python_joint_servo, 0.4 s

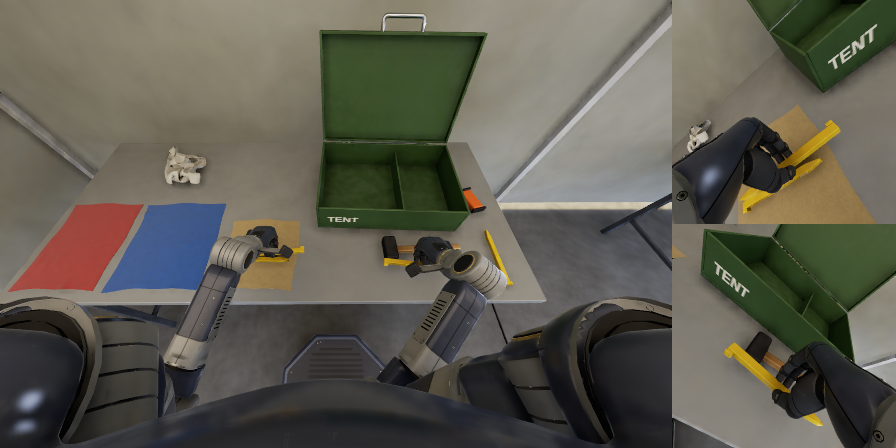R joints 76 -27 -44 125 5 -76 -41, 359 -241 103, 0 0 -100, 100 2 0, 8, tips 16 33 124, 21 57 125, 4 56 125, -12 53 122, -28 53 109. L joints -68 -19 56 113 6 -66 16, 414 197 69, 0 0 -100, -100 2 0, 9, tips 15 -33 124, 21 -57 126, 4 -56 125, -13 -54 122, -27 -52 109. Torso joints 637. Base. Head 0 57. Camera 102 0 705, 54 0 -84, 0 -100 0
right.servo_j([1.325, -0.469, -0.770, 2.190, 0.088, -1.333, -0.718])
right.gripper.move(0.008)
right.move_thumb(0.016, 0.033, 0.124)
right.move_index(0.021, 0.057, 0.125)
right.move_middle(0.004, 0.056, 0.125)
right.move_ring(-0.012, 0.053, 0.122)
right.move_little(-0.028, 0.053, 0.109)
left.servo_j([-1.179, -0.325, 0.975, 1.973, 0.103, -1.158, 0.286])
left.gripper.move(0.009)
left.move_thumb(0.015, -0.033, 0.124)
left.move_index(0.021, -0.057, 0.126)
left.move_middle(0.004, -0.056, 0.125)
left.move_ring(-0.013, -0.054, 0.122)
left.move_little(-0.027, -0.052, 0.109)
torso.move(0.637)
base.move(0.000, 0.000, 0.000)
head.move(0.000, 0.996)

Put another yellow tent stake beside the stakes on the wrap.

right.servo_j([1.261, -0.584, -0.835, 2.208, -0.049, -1.238, -0.651])
right.gripper.move(0.000)
right.move_thumb(0.015, 0.052, 0.117)
right.move_index(0.020, 0.046, 0.121)
right.move_middle(0.004, 0.050, 0.122)
right.move_ring(-0.012, 0.051, 0.121)
right.move_little(-0.028, 0.054, 0.109)
left.servo_j([-1.164, -0.366, 1.081, 1.900, 0.224, -1.072, 0.167])
left.gripper.move(0.000)
left.move_thumb(0.015, -0.055, 0.116)
left.move_index(0.020, -0.044, 0.121)
left.move_middle(0.005, -0.052, 0.123)
left.move_ring(-0.012, -0.052, 0.121)
left.move_little(-0.028, -0.053, 0.109)
head.move(0.003, 0.994)
